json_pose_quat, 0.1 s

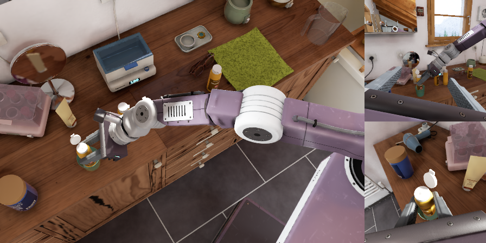R 668 130 96, 50 51 -70, 71 -70 0, 36. L 426 290 264, 74 -67 -7, -66 -71 -27, 110. Camera 316 252 965, 20 -37 -90, -81 -58 6
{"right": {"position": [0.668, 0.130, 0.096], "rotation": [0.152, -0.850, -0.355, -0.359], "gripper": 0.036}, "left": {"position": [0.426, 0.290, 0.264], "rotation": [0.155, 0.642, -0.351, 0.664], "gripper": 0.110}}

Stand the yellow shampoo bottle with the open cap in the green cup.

{"right": {"position": [0.668, 0.129, 0.082], "rotation": [0.152, -0.849, -0.354, -0.360], "gripper": 0.030}}
